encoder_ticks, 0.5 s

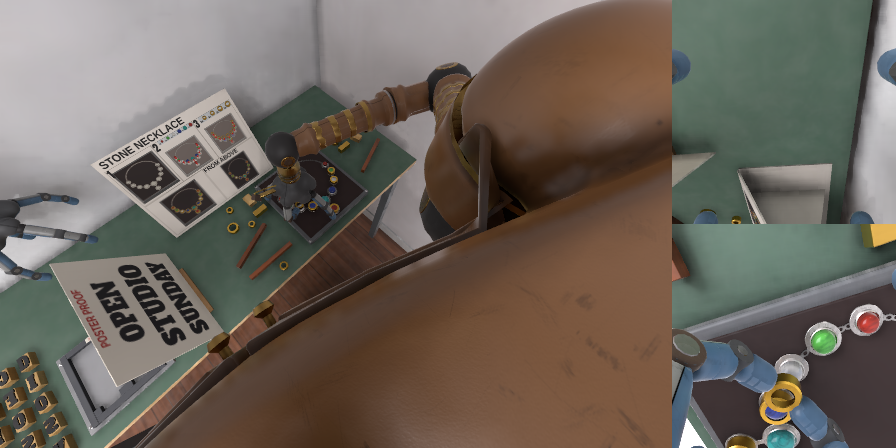R joints 58 69 -114 128 60 -86 132, 469 -180 58, -1 0 -100, 56 -83 0, 23, tips 0 -21 162, 116 0 177, -1 21 162, -119 0 176. L joints 60 72 -84 83 82 -88 -111, 737 418 167, 2 -20 -98, 68 72 -13, 190, tips 0 105 179, 105 0 179, 0 -105 179, -105 0 179. Torso joints 450. Base. Camera 84 -35 811, 31 -25 -92, -61 -79 0
2703,2839,754,3506,2726,1073,3554,23,0,-21,162,116,0,177,-1,21,162,-119,0,176,2734,2869,1090,2998,2981,1050,784,190,0,105,179,105,0,179,0,-105,179,-105,0,179,450,0,0,2048

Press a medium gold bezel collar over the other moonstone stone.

2705,2840,755,3498,2724,1076,3550,8,0,-14,157,115,0,177,0,9,154,-115,0,178,2734,2869,1090,2998,2980,1050,784,190,0,105,179,105,0,179,0,-105,179,-105,0,179,451,0,0,2048
